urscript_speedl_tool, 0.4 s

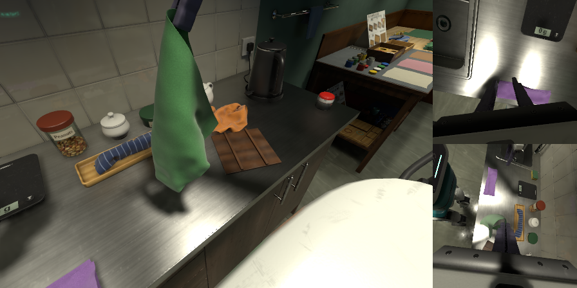R -45 48 303, -47 88 -6, -58 -25 78, 2. L -474 306 24, 0 100 -1, 50 1 87, 42. Base. Head -40 42. Camera 1360, 0 67 74, 100 0 0

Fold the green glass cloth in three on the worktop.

speedl(in_tool([0.023, 0.002, 0.011, 0.01, 0.02, 0.02]), a=5) # right
rq_move(247) # right
speedl(in_tool([0.000, 0.000, 0.000, 0.00, 0.00, 0.00]), a=5) # left
rq_move(172) # left
set_base([0.000, 0.000, 0.000])
set_head([0.00, 0.00])
